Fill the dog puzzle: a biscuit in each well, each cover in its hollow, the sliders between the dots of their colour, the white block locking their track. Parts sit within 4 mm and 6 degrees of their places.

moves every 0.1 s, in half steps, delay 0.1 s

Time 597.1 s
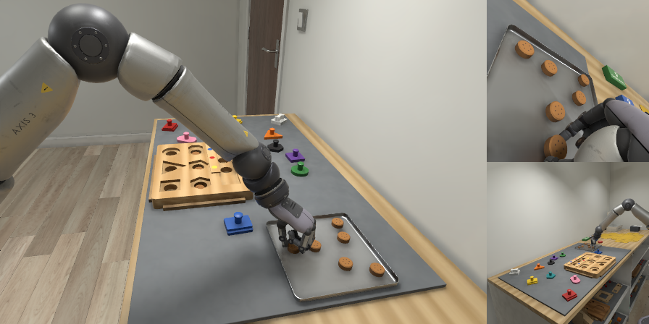C529 R527604357500600500591500459012t513522604i513556605m506537561r492534554e451511346

R458450525m500500497r500500498e463464494
R427460547t500507499i501492498r500500498e445462511
R399476563500498500500m500500497r500500498e430464530
R386488572e423470539
R382496572500498500500m500500498r500501498e422478541
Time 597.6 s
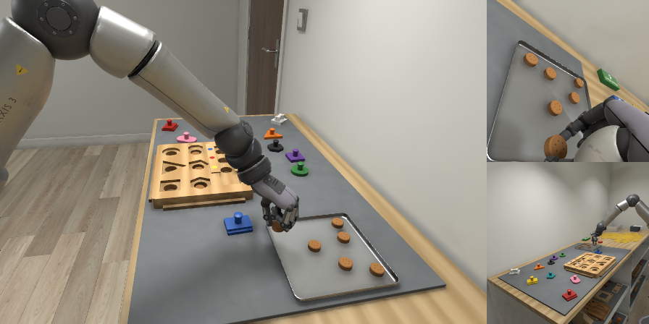C529 R516595364500600500591500460012t512522604i513556605m506537557r492534550e441504347

R382500572500498500500e423484539
R384500572e425488535
R382500572500498500500e428490528
R382498572
R382500572500498502500
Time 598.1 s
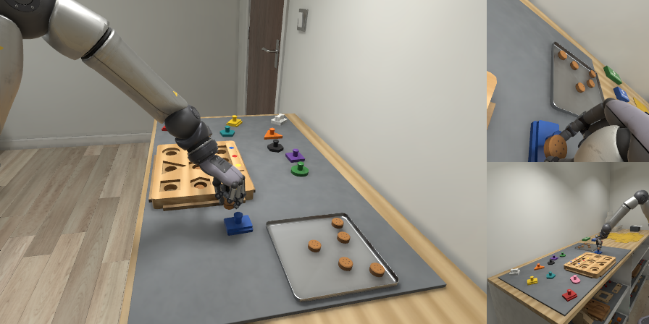C529 R490595381501600500592499461012t512522604i513556605m506537555r492535548e423500356

R385500574500498502500
R384500572
R392500569500498500500e448504515
R404500558e469502507
R428498544500498502500e490500502
